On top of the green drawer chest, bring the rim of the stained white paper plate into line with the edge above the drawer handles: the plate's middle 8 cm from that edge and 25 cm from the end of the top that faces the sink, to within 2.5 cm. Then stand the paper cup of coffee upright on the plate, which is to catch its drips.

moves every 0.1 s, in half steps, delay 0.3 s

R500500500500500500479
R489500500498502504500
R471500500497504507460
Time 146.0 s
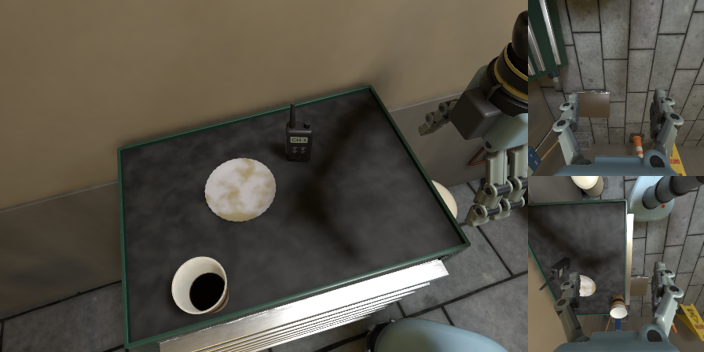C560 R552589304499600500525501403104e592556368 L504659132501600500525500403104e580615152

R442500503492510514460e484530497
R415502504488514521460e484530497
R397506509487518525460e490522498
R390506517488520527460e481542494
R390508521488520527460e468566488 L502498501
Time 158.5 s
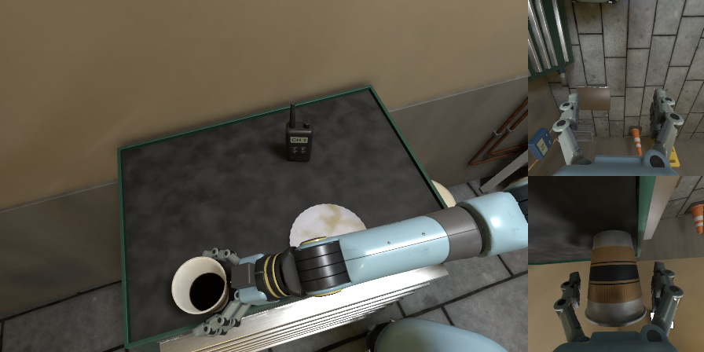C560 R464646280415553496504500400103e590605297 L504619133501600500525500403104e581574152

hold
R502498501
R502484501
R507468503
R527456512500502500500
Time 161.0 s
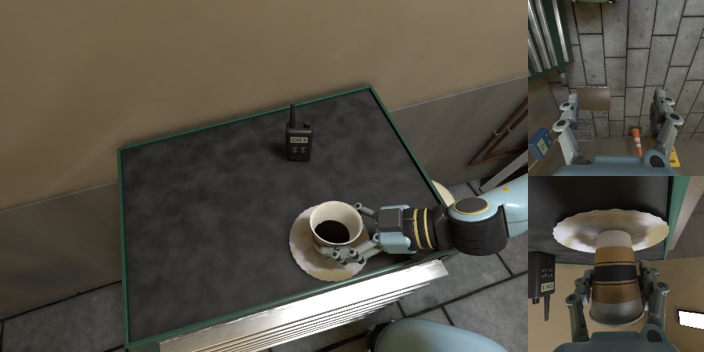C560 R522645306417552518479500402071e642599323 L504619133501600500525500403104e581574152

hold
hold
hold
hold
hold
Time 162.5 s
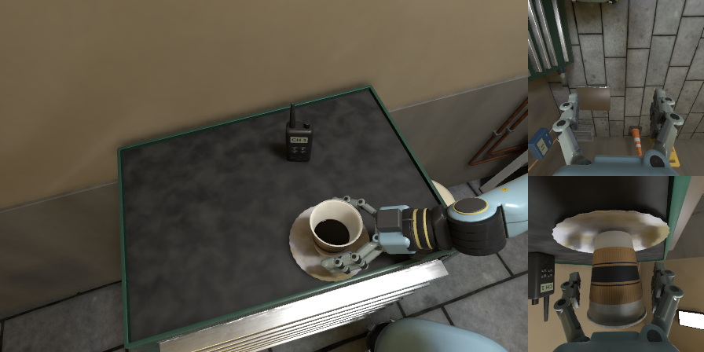C560 R522645305417552518479500402104e642599323 L504619133501600500525500403104e581574152

R535486496
R554472491498502499500
R570458485
R575452483500500500500
R573454484
R558464488
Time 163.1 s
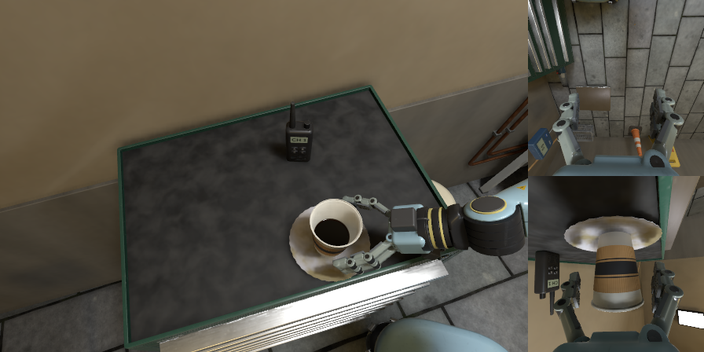C560 R528642304417553518479500402104e648596324 L504619133501600500525500403104e581574152

R538474493
R517488497
R505496498
hold
hold
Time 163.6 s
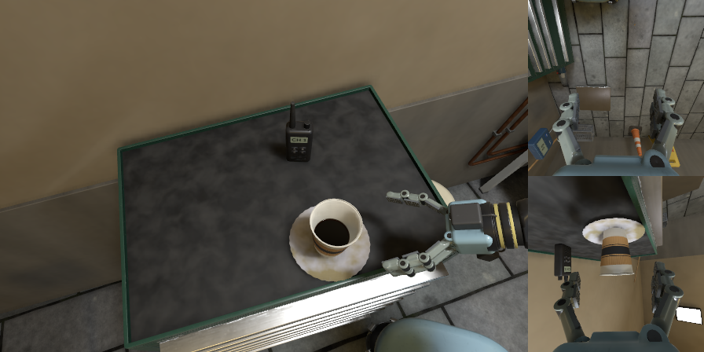C560 R544632301417553518479500402104e663588323 L504619133501600500525500403104e580574152

hold
hold
hold
hold
hold
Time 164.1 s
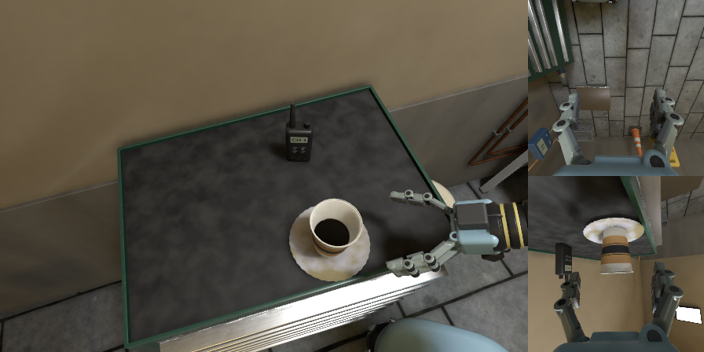C560 R545631301417553518479500402104e664588323 L504619133501600500525500403104e581574152

hold
hold
hold
hold
hold
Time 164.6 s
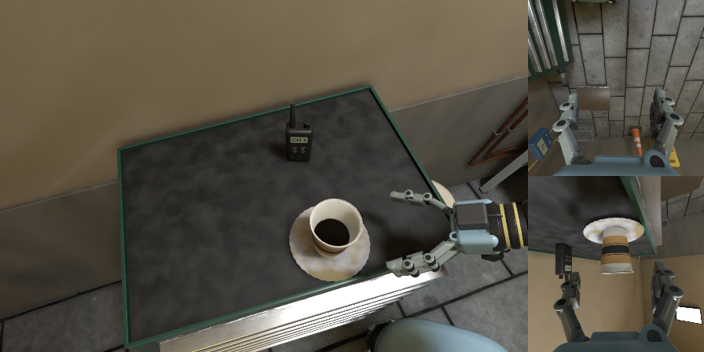C560 R545631301417553518479500402104e664588323 L504619133501600500525500403104e581574152

done
